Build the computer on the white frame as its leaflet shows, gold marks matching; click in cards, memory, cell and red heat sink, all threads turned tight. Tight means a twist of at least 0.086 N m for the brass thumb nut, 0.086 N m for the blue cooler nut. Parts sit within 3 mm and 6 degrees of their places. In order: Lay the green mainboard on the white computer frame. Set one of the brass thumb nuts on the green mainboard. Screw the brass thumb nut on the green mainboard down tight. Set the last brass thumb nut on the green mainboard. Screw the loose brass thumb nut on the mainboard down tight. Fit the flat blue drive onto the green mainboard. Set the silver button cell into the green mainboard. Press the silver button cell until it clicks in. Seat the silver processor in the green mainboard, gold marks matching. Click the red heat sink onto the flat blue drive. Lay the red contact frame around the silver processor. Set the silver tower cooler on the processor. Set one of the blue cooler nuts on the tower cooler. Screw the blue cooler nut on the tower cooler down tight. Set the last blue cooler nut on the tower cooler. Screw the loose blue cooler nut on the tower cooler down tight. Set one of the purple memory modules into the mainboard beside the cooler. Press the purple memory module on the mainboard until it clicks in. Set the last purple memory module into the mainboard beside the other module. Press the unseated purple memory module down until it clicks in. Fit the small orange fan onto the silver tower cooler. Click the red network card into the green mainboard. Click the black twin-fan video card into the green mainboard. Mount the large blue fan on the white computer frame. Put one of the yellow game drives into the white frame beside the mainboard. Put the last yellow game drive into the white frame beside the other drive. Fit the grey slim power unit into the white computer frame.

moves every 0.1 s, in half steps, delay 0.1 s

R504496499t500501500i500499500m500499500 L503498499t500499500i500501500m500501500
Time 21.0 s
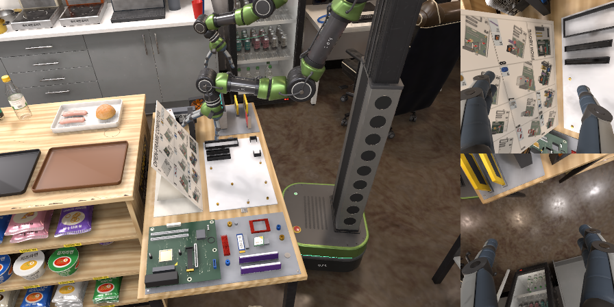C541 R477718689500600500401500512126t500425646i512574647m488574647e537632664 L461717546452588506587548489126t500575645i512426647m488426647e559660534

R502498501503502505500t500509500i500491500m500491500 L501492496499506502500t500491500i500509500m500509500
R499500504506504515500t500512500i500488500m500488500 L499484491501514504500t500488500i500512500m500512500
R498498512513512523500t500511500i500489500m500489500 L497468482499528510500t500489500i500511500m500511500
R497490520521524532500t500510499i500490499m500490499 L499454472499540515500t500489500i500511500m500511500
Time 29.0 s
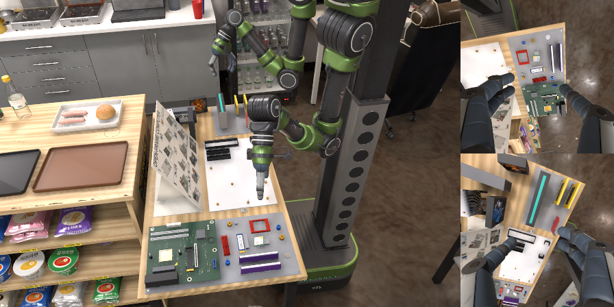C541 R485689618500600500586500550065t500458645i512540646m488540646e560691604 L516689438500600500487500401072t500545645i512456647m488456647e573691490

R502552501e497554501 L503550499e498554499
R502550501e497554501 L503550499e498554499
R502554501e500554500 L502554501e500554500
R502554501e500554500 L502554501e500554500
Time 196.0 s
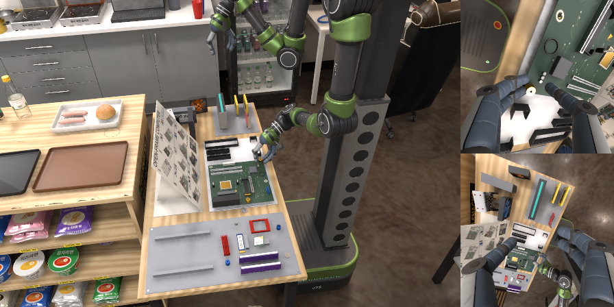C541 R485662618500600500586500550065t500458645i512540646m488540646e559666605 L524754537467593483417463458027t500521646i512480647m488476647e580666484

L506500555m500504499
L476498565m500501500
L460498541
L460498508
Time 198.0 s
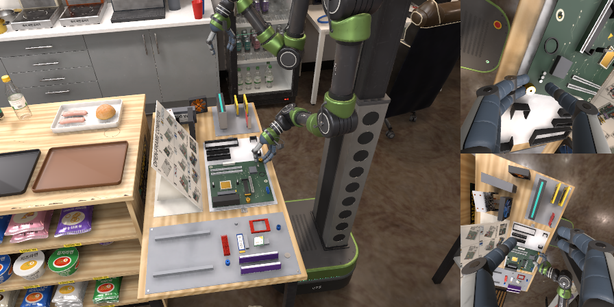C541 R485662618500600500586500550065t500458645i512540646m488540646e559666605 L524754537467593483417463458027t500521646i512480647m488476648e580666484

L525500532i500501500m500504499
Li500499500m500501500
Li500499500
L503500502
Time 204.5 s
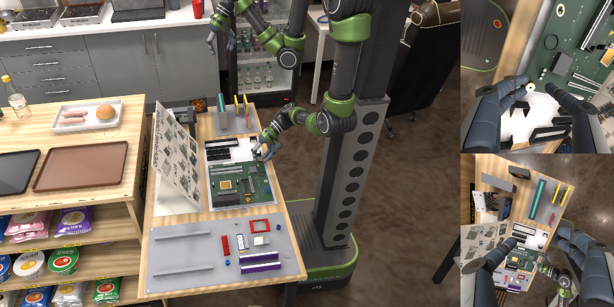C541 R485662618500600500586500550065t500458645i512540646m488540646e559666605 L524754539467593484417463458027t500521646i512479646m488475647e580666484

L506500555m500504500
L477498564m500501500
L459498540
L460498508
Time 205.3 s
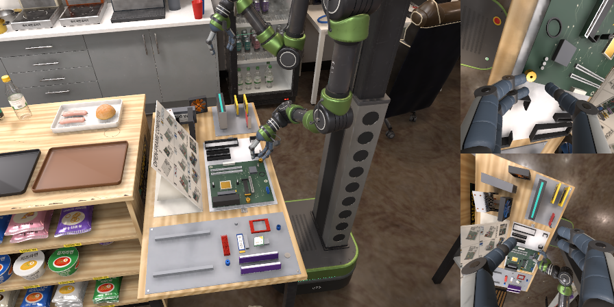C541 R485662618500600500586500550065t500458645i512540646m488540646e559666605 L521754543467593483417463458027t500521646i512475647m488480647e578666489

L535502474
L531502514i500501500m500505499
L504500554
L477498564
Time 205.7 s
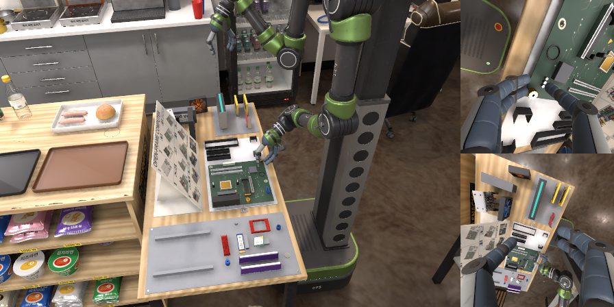C541 R485662618500600500586500550065t500458645i512540646m488540646e559666605 L526754538467593483417463458025t500521646i512481646m488479647e580666483

L460498541
L461498509
L483500473
L509500454
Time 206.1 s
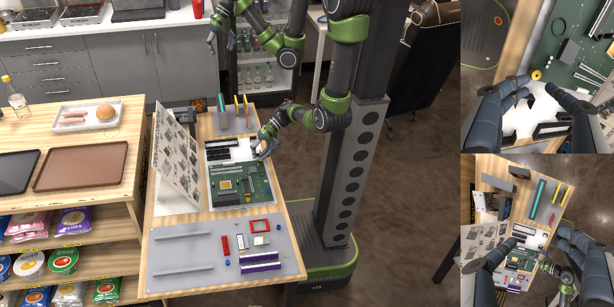C541 R485662618500600500586500550065t500458645i512540646m488540646e559666605 L521754546467593483417462459024t500521646i512480647m488480646e577666491

L527502437
L532502437i500506499
L535502474
L533502511i500501500m500504500
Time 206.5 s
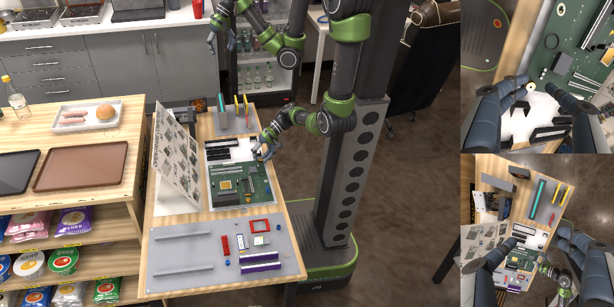C541 R485662618500600500586500550065t500458645i512540646m488540646e559666605 L524754539467593484417463458027t500521646i512479647m488476647e580666484

L525500532
hold
hold
hold
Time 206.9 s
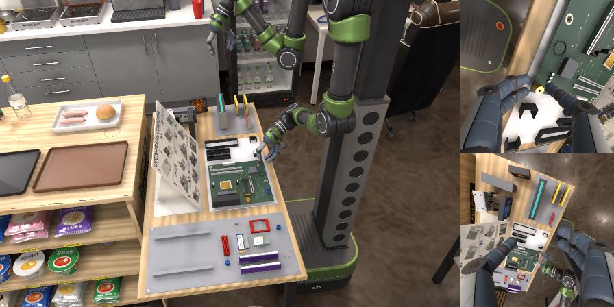C541 R485662618500600500586500550065t500458645i512540646m488540646e559666605 L528754541466593483417462459024t500521646i512480647m488480647e579666485

hold
hold
hold
hold
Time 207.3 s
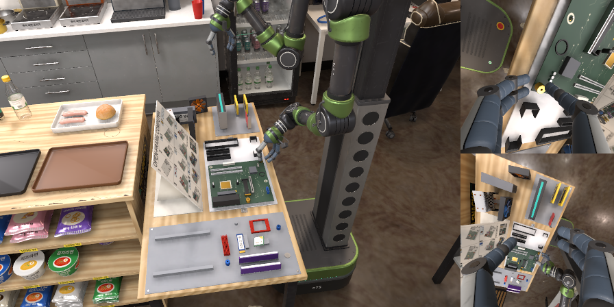C541 R485662618500600500586500550065t500458645i512540646m488540646e559666605 L528754541466593483417462459024t500521646i512480647m488480647e579666485

hold
L481500523
L463500541
L454498533
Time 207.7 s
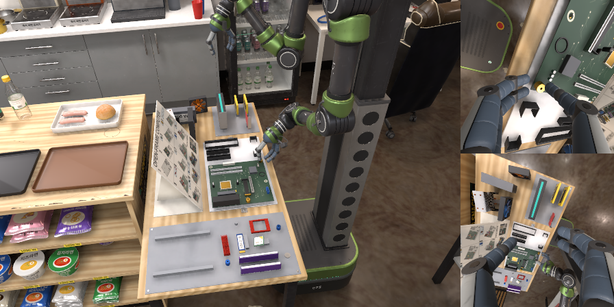C541 R485662618500600500586500550065t500458645i512540646m488540646e559666605 L526755543467593483417463459024t500521646i512480647m488480647e579666486

L459498505
L482498475
L508498456
L526500439i500504499
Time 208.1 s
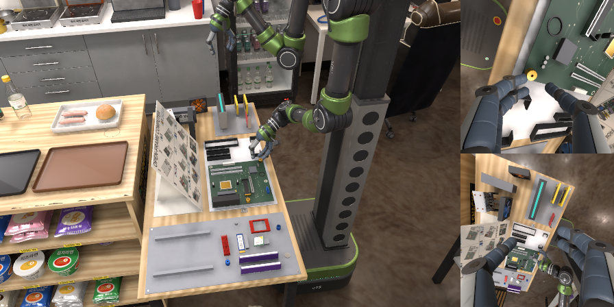C541 R485662618500600500586500550065t500458645i512540646m488540646e559666605 L521754545467593483417463458027t500521646i512475647m488480647e578666491

L533502438i500507499
L535502474
L532502513i500501500m500505499
L504500554
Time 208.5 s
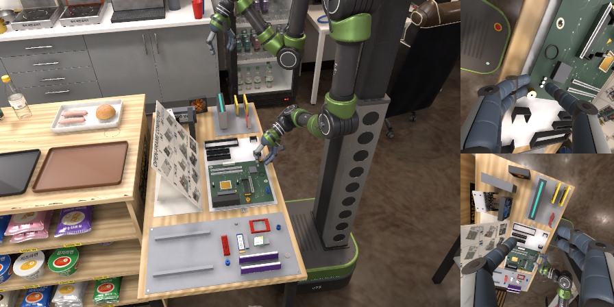C541 R485662618500600500586500550065t500458645i512540646m488540646e559666605 L526754537467593483417463458025t500521646i512481647m488478647e580665483

L476498565
L460500541
L463500507
L483500473
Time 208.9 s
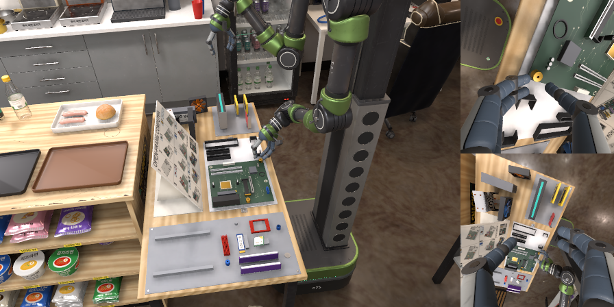C541 R485662618500600500586500550065t500458645i512540646m488540646e559666605 L522754546467593483417462459024t500521646i512481647m488480647e578666491

L509498454
L526500439
L533502435i500506499
L535502474
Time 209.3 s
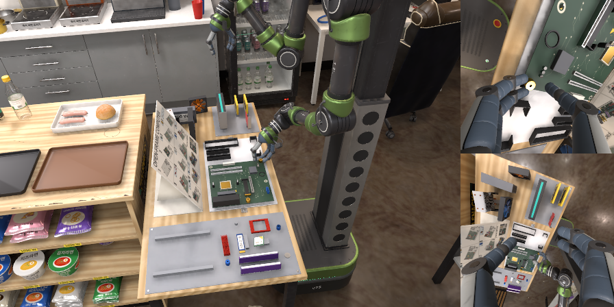C541 R485662618500600500586500550065t500458645i512540646m488540646e559666605 L523754541466593484417463458026t500521646i512478647m488478647e579666486

L534504509
L505500553m500504499
L477498564i500499500
L459498540m500500499
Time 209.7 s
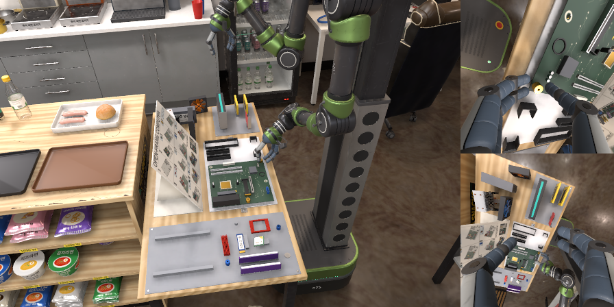C541 R485662617500600500586500550065t500458645i512540646m488540646e559666605 L526754542466593483417462458024t500521646i512480647m488480647e579666486

L460498508m500499500
L485498474m500499500
L509500454i500501500
L527500437
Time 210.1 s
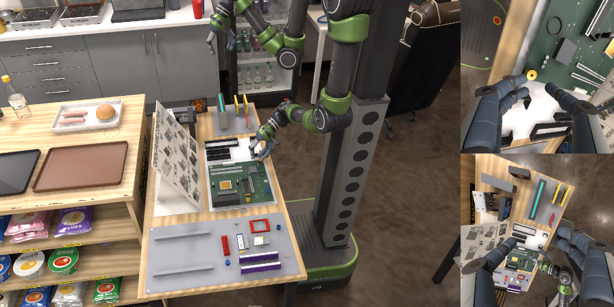C541 R485662618500600500586500550065t500458645i512540646m488540646e559666605 L521754545467593483417463458027t500521646i512475647m488480646e578666491

L533502438i500507499
L535502477m500501500
L533502515i500501500m500506500
L504500554m500504500
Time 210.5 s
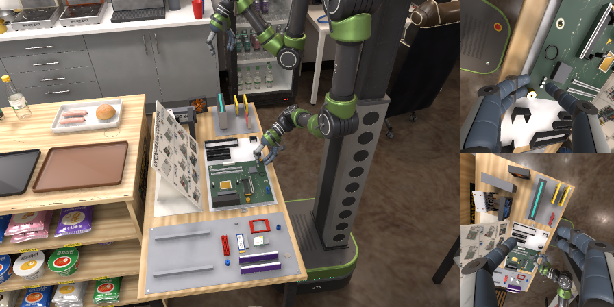C541 R485662618500600500586500550065t500458645i512540646m488540646e559666605 L526754537467593483417463458025t500521646i512481647m488478647e580665483

L477498564
L459500540m500500499
L460498508
L483498473m500499500
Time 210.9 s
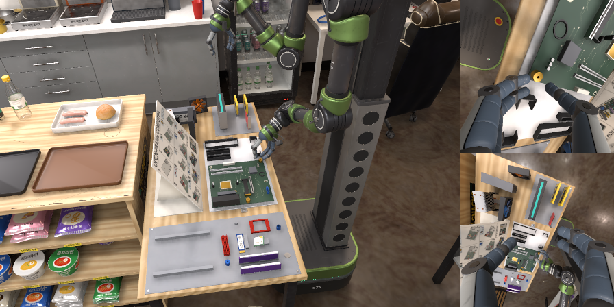C541 R485662618500600500586500550065t500458645i512540646m488540646e559666605 L522754546467593483417462459024t500521646i512480647m488481646e578666491

L509498454
L527500437
L534502437i500507498
L534502476
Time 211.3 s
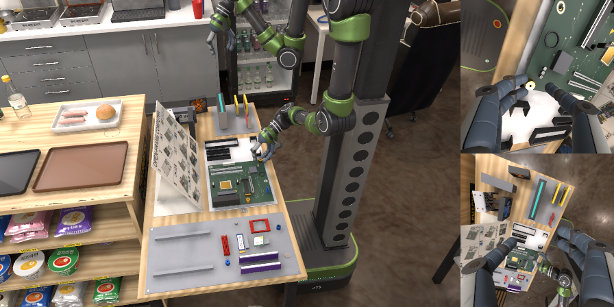C541 R485662618500600500586500550065t500458645i512540646m488540646e559666605 L523754540466593484417463458027t500521646i512478647m488477647e579666486

L536504510i500501500m500506499
L525500532
Lm500502500
hold
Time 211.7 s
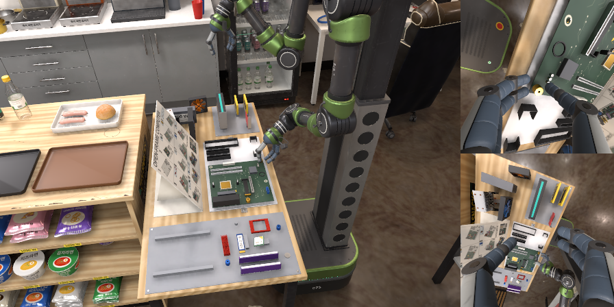C541 R485662618500600500586500550065t500458645i512540646m488540646e559666605 L528754540466593483417462458024t500521646i512480647m488480647e579666484

L503500502
hold
Lm500499500
hold
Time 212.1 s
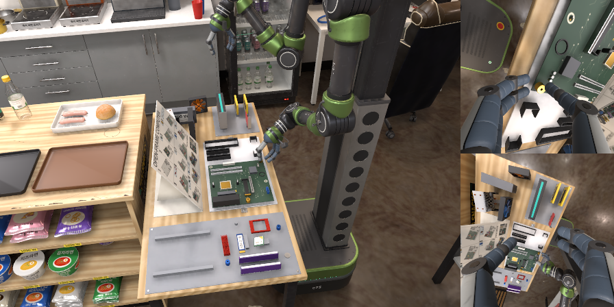C541 R485662618500600500586500550065t500458645i512540646m488540646e559666605 L528754541466593483417462459024t500521646i512480647m488481647e579666485

hold
hold
L490496501t500497499i500502499m500503499
L481496500501500498500t500491497i500507498m500507498
L478496501504502490500t500497499i500503499m500503499
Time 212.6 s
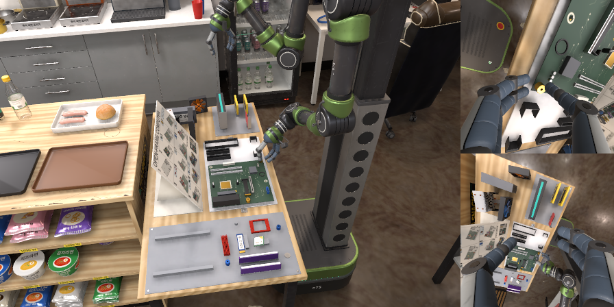C541 R485662618500600500586500550065t500458645i512540646m488540646e559666605 L528754541467593483417463459024t500521645i512480647m488480647e579666485

L484500499510504480500t500491497i500507498m500507498
L489502498512506472500t500503502i500498501m500498501
L493504496515508467500i500498501m500498501
L495504497516508466500
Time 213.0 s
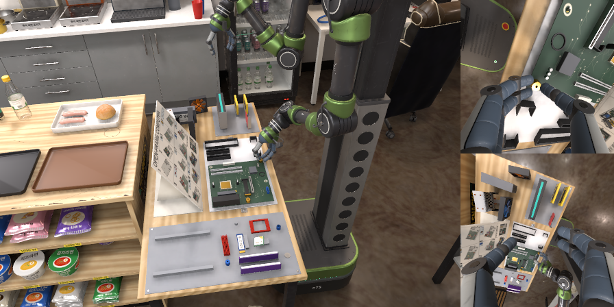C541 R485662618500600500586500550065t500458645i512540646m488540646e559666605 L524754541475596487413472459011t500513643i512486645m488486645e580666484

L495504497516508466500
L497502498513508471500
L497502498512506477500
L498500499508504484500
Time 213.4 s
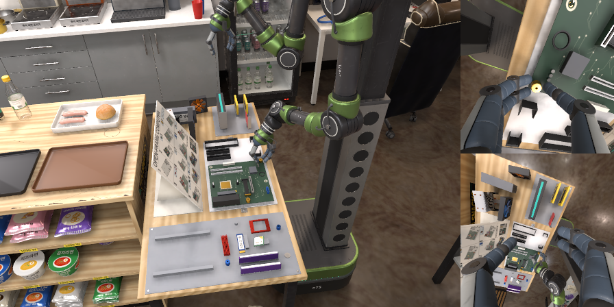C541 R485662618500600500586500550065t500458645i512540646m488540646e559666605 L524755541495600497408494461018t500518646i512483646m488483646e583665482

L500500500506502490500
L500500500504502493500
hold
hold
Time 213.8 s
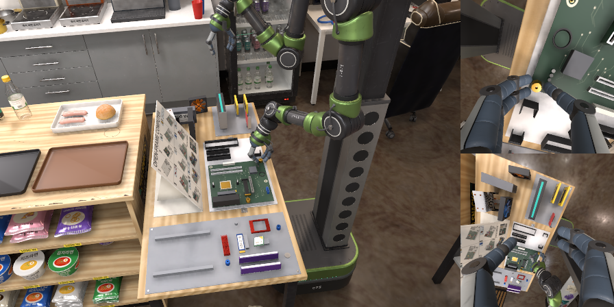C541 R485662618500600500586500550065t500458645i512540646m488540646e559666605 L524756541503600501407503463018t500518646i512483646m488483646e584665482

hold
hold
Lt500495500i500504500m500504500
hold
Lt500494500i500504500m500504500
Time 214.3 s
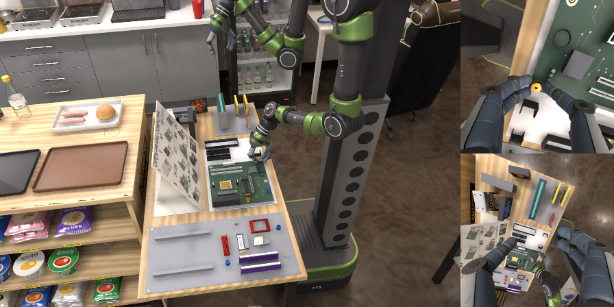C541 R485662618500600500586500550065t500458645i512540646m488540646e559666605 L523756541503600502407504463015t500516646i512484646m488484646e584665482

Lt500499499i500504500m500504500
Lt500500499i500504500m500499500
Li500504500
Li500504500m500499500
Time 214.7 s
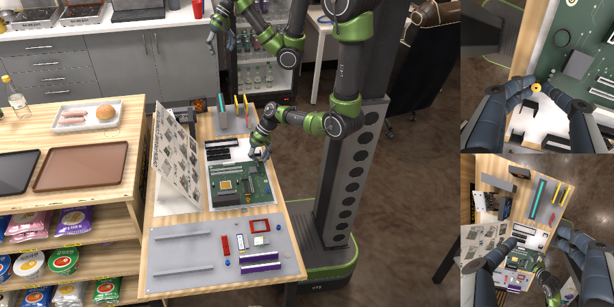C541 R485662618500600500586500550065t500458645i512540646m488540646e559666605 L523756541503600502407504463011t500515645i512489646m488486647e584665482

Li500505500
Lt500498499i500502499m500502499
Lt500493497i500504498m500506498
Lt500492497i500505497m500507498
Lt500491497
Lt500490496i500507497m500507497
Lt500489496i500508497m500508497
hold
Lm500508497
hold
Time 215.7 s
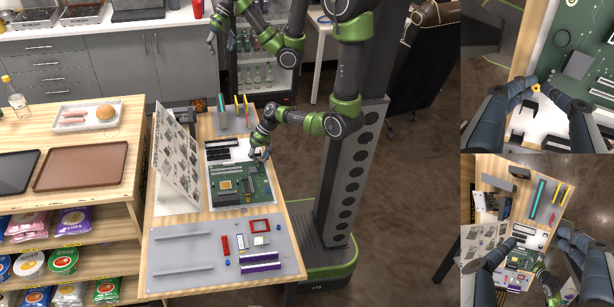C541 R485662618500600500586500550065t500458645i512540646m488540646e559666605 L523756541503600501407504463006t500513645i512493646m488487646e584665482

hold
L503498499499506502500
L503498499499514502500
L502498501500526500500
L502498501500536500500
L502498501500544500500
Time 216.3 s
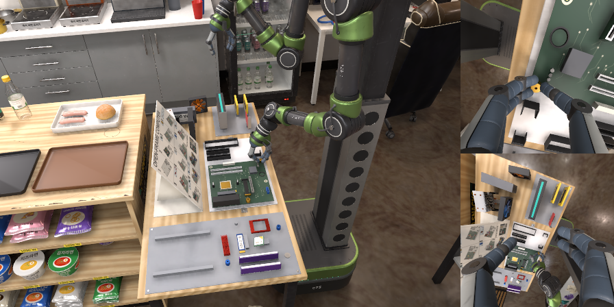C541 R485662618500600500586500550065t500458645i512540646m488540646e559666605 L523756541503600501405503470006t500513645i512493646m488487646e585665482

L504498500500546500500t500488494m500510496
L504498500500548500500t500486493i500508496m500511495
L504498500500548500500t500484493i500509496m500513495
L503498502500544500500t500484493i500508496
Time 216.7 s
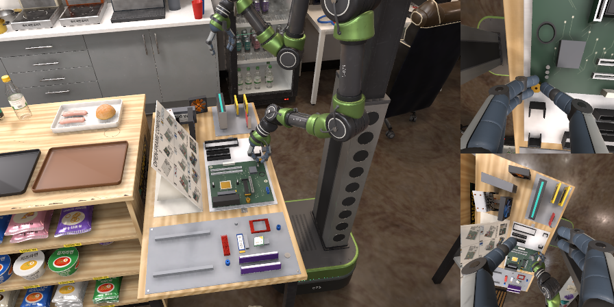C541 R485662618500600500586500550065t500458645i512540646m488540646e559666605 L523756541504600500400504495005t500513644i512495645m488488646e587665479

L504498500502534501500i500507497
L504498500502522501500i500506497
hold
L504498500500506500500
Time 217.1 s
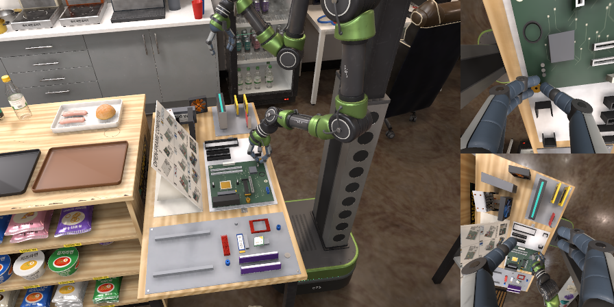C541 R485662618500600500586500550065t500458645i512540646m488540646e559666605 L523756541503600499401503515004t500513644i512496645m488488646e589664478

hold
hold
hold
L503498499500500500500
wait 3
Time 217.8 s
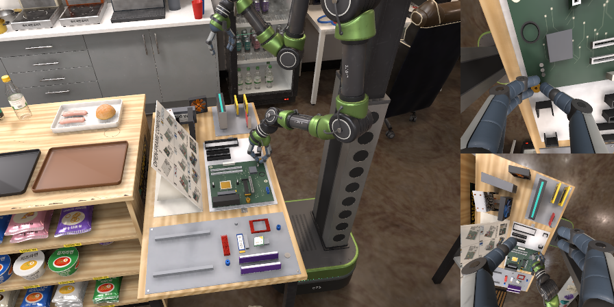C541 R485662618500600500586500550065t500458645i512540646m488540646e559666605 L523756541503600499402503517004t500513644i512496645m488488646e589664478

L503500499
hold
Li500505498m500514494
L503498499
Lt500485493m500513494
Lt500493497i500503499m500507498
L504498500t500501500i500500499m500500501
L506498501500502500500t500502500i500499500m500499500
Lt500502500i500497500m500497500
Lt500503499i500496500m500496499
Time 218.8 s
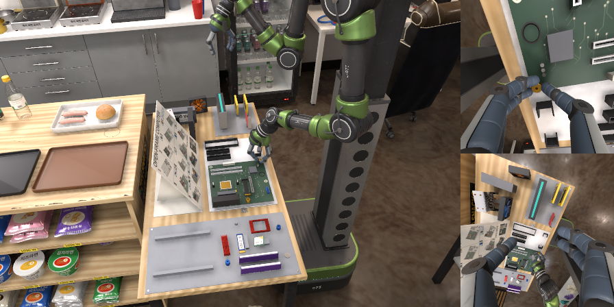C541 R485662618500600500586500550065t500458645i512540646m488540646e559666605 L523756541503600499402503518008t500515645i512495645m488486647e589664478

Lt500505500i500488501m500495500
Lt500506500i500486501m500497500
Lt500503501i500487501m500498500
Lt500500501i500495501
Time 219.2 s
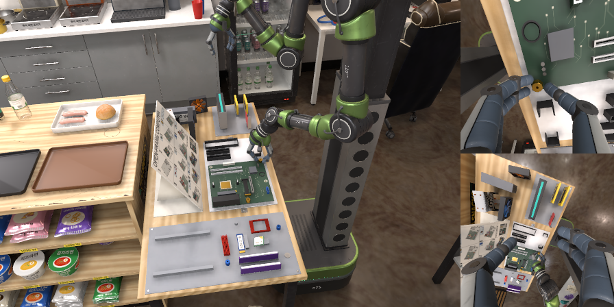C541 R485662618500600500586500550065t500458645i512540646m488540646e559666605 L524756541503600499402503518022t500521645i512483646m488482646e589664478

L501500498
hold
Li500501500
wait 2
L503484499t500505500i500495500m500494500
L501470498503494499500t500514500i500487500m500486500
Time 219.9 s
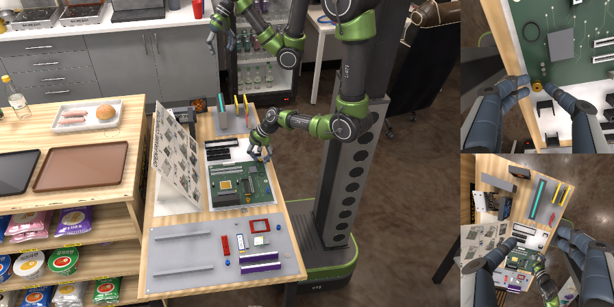C541 R485662618500600500586500550065t500458645i512540646m488540646e559666605 L523756541503600499402503518022t500520646i512480646m488481646e589664478

L499462497514480499500t500521500i500479500m500479500
L497460493525462497500t500526500i500475500m500474500
L495460490536446494500t500527500i500473500m500473500
L490458487544434494500t500527500i500472500m500472500
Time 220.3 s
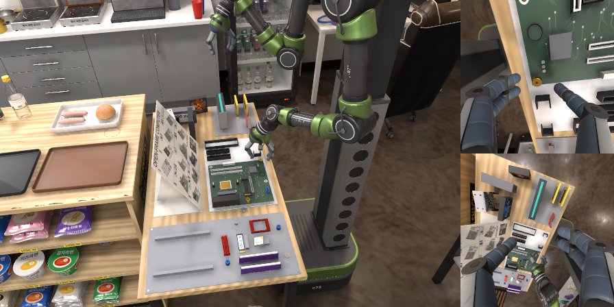C541 R485662618500600500586500550065t500458645i512540646m488540646e559666605 L523751541504600506400503509062t500540646i512462647m488462647e592663476

L483458482545428495500t500526499i500473499m500473499
L476458478545426495500m500482499
L468460476544424494500
L463464473544424494500t500503500i500497500
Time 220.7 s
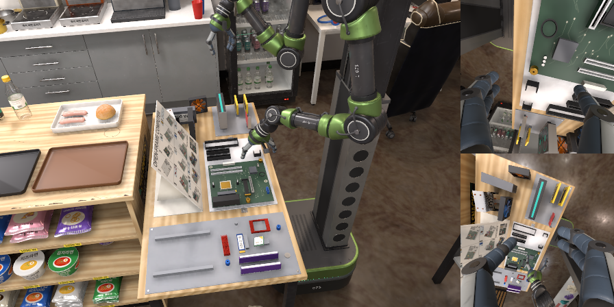C541 R485662618500600500586500550065t500458645i512540646m488540646e559666605 L520744539500595532405509471126t500572646i512429647m488428647e600661473

L459468468544424494500
L456472464543424496500
L453476462543424496500
L452480459541422495500
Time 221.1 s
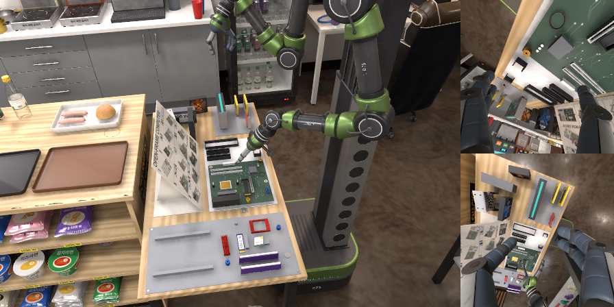C541 R485662618500600500586500550065t500458645i512540646m488540646e559666605 L513738535484584552426525437126t500575645i512426646m488426646e606660476

L449482457543422496500
L448484454542424497500
L449488452542424497500
L452492452544424497500
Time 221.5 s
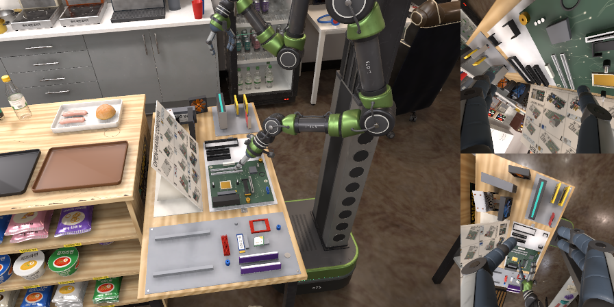C541 R485662618500600500586500550065t500458645i512540646m488540646e559666605 L504734528461571559460544420126t500575646i512426647m488426646e610659481

L453494450544424497500
L455496447546424498500
L458496446546426498500
L462498444546426498500
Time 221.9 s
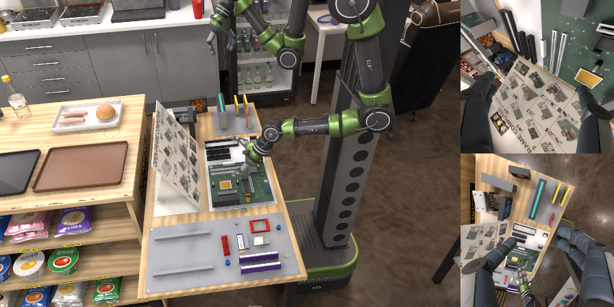C541 R485662618500600500586500550065t500458645i512540646m488540646e559666605 L495733519437557553496566425126t500575646i512426647m488426646e610660485

L466500444546426498500
L469502443546424498500
L473500444546424498500
L476500443546424498500
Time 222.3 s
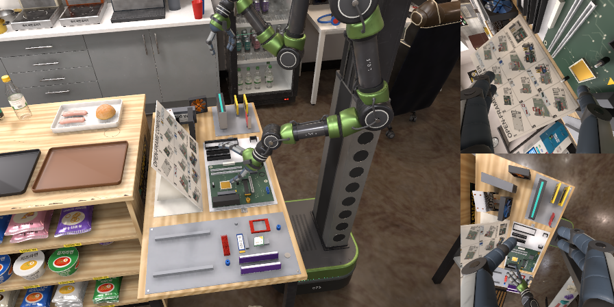C541 R485662618500600500586500550065t500458645i512540646m488540646e559666605 L488732509418546535525583450126t500575646i512426647m488426646e609660489

L482500445545424499500
L487500445545424499500
L491500445544424501500
L496498446544424501500
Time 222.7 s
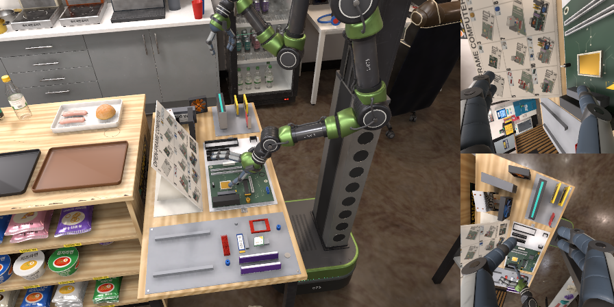C541 R485662618500600500586500550065t500458645i512540646m488540646e559666605 L484732499409540507539591488126t500575646i512426647m488426646e608661490

L500498446544424501500
L505498447544424501500
L507498446544422501500
L509498447544422501500
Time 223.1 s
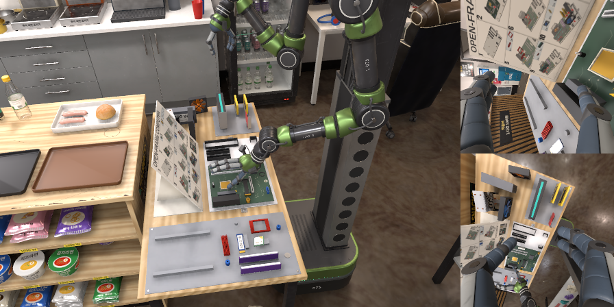C541 R485662618500600500586500550065t500458645i512540646m488540646e559666605 L484732490412542478535589529126t500575646i512426647m488426646e607661490

L514498447544422501500
L516498447543424503500
L522498445543424503500
L525496445542424505500
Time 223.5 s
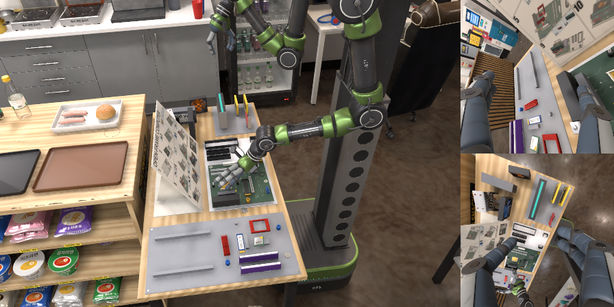C541 R485662618500600500586500550065t500458645i512540646m488540646e559666605 L486732480428550453513577562126t500575646i512426647m488426646e605662491

L528496447542422505500
L530496448544422506500
L532496447544422506500
L535498447542422507500
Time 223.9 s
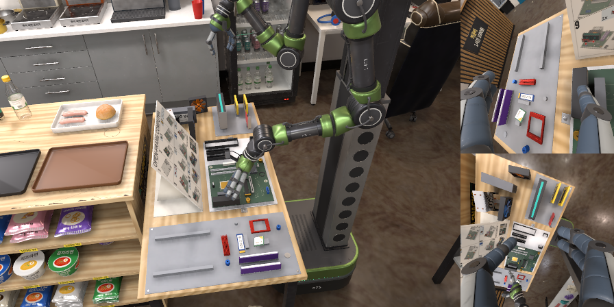C541 R485662618500600500586500550065t500458645i512540646m488540646e559666605 L491732471451562439479560578126t500575646i512426647m488426646e604662494

L538496446540422508500
L540498447540422508500
L541498448540422508500
L543500449539422510500
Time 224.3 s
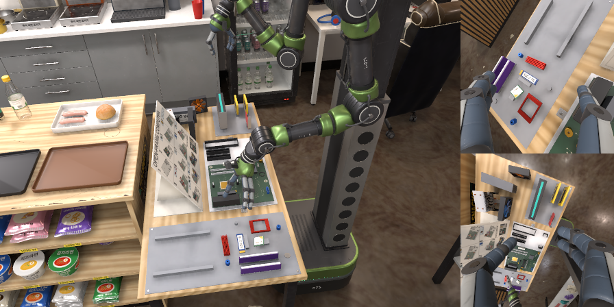C541 R485662618500600500586500550065t500458645i512540646m488540646e559666605 L497732462476576440443539572126t500575646i512426647m488426646e603662498

L546502448539422510500
L548504449539422510500
L548508449539422510500
L548510452538422511500
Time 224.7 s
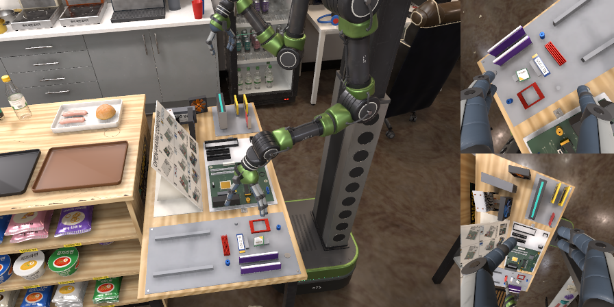C541 R485662618500600500586500550065t500458645i512540646m488540646e559666605 L505733453496588453413521546126t500575646i512426647m488426646e601662502

L546516456537422509500
L544522459537422509500
L535528465540426504500
L527534472543430498500
